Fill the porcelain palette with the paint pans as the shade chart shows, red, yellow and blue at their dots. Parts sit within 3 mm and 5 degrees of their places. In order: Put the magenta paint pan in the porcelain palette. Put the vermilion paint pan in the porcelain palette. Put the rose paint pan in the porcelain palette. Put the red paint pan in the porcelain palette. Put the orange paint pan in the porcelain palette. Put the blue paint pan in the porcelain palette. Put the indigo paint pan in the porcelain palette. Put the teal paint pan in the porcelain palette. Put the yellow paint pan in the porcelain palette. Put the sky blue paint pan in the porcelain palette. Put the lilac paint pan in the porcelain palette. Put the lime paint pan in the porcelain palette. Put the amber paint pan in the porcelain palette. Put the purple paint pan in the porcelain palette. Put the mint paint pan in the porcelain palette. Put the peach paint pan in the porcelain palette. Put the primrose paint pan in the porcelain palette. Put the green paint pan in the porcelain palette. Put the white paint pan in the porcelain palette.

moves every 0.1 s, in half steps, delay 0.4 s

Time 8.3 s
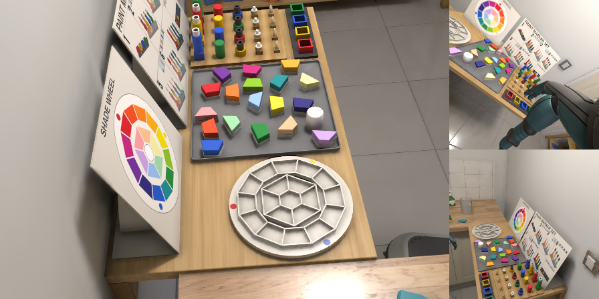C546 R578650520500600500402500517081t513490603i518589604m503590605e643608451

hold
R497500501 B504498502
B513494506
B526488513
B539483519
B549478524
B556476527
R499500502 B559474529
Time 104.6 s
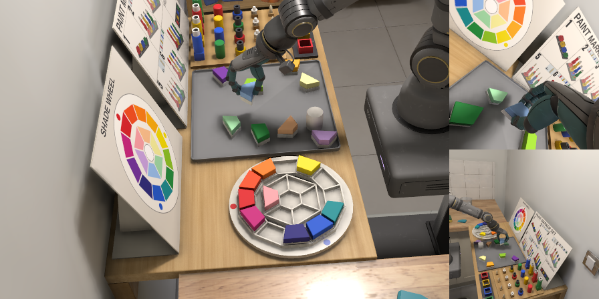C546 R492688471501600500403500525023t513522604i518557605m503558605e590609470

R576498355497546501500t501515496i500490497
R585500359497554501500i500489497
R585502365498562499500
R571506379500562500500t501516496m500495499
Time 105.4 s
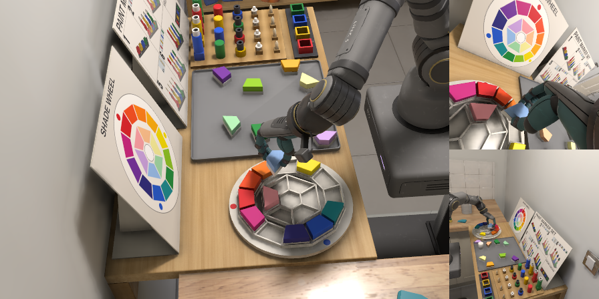C546 R506686419500600499424500565024t513521604i518557605m503558605e567615467

R503534493t502514496i499491497m500496498
R500528500t502513497
Ri500491498
Rt501517495i500488497m500495498
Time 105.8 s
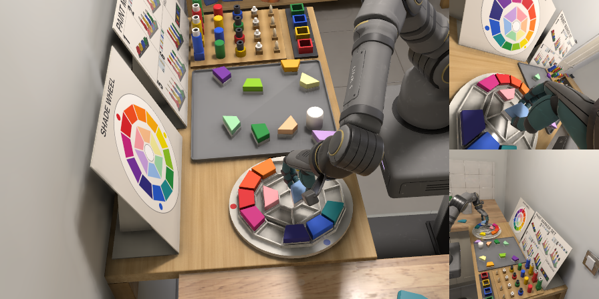C546 R514688403500600500447500585024t513521604i518557605m503558605e557624454

Rt501520493i500487496m500494498
Rt501520494
R499500502
R499506502
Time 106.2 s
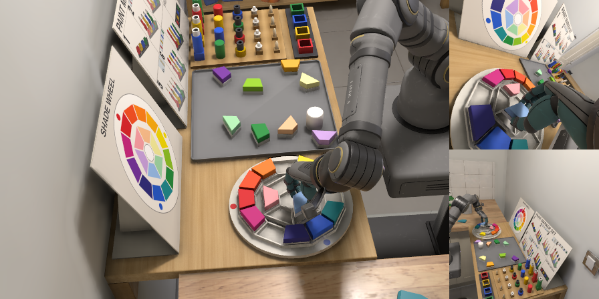C546 R514693401500600500450500586024t513521604i517557605m503558605e555626452

R501514503e491508501
R501520503
R500522504t502518495i499488497
R499522504
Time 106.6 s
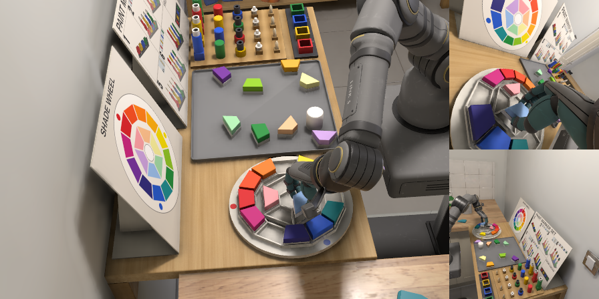C546 R514693401500600500449500586023t513521604i518557605m503558605e555626452

R499520502
R499518502
R499514502t501516496i500489497m501495499
R499508502
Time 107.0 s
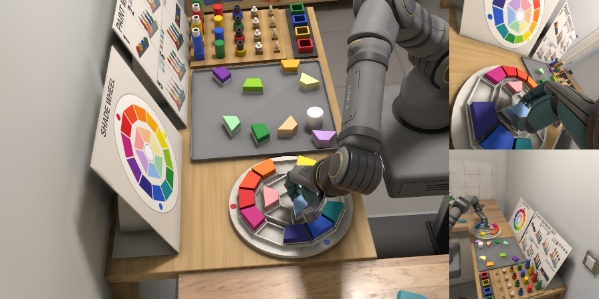C546 R514696402500600500449500586024t513521604i517557605m503558605e554627452

Rm501496499
Rt501515496i500490497
Rt501514496
Ri500491498
